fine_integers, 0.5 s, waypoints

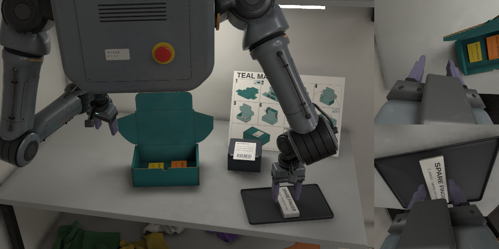R 194 -405 36, 0 1 -100, 12 -99 -1, 60. L 401 195 191, 38 0 -92, -41 -90 -17, 55. Base. Camera -990 -120 994, 87 2 -50, 0 -100 -3
19415,-40465,3567,-31293,-1832,9,5990,40119,19455,19092,-29205,6817,-5793,5520,0,0,0

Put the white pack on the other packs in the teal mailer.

19419,-40529,2139,-31316,-1843,-34,5990,40120,19379,19085,-29213,6819,-5800,5520,-1,0,0
